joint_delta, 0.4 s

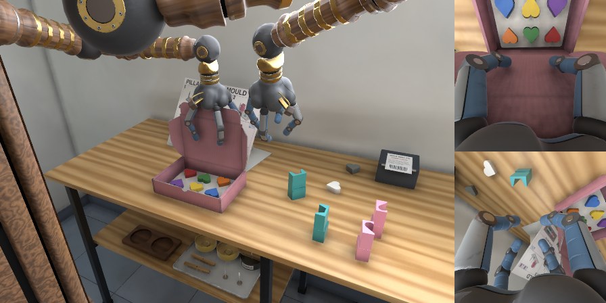R joints 62 100 -113 130 64 -57 -14, 600 -263 1027, 32 7 -95, -3 100 6, 63, tips 0 -41 179, 42 0 179, 0 41 179, -42 0 179. L joints 22 72 -94 102 69 -89 36, 614 -43 965, 5 0 -100, -71 70 -3, 110, tips 0 65 179, 64 0 179, 0 -64 179, -64 0 179. Torso joints 428. Base. Camera -242 -589 1425, 76 44 -47, 48 -87 -4

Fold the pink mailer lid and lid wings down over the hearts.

R499499499499499500500501t500500500i500500500m500500500r500500500 L509507471552417515552501t500500500i500500500m500500500r500500500 B500500500
